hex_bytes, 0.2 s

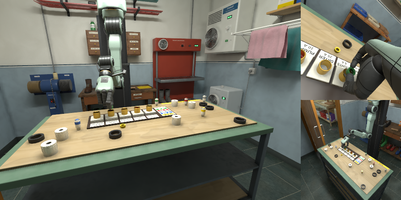R -206 230 671, 1 100 -6, 12 -6 -99, 9, tips 22 36 129, 24 74 131, 8 54 76, -13 52 67. Base. Camera 300, 0 27 96, 100 2 0

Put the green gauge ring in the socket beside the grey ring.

80480784D800800800FFF800800800800800800800800800800800800800800800
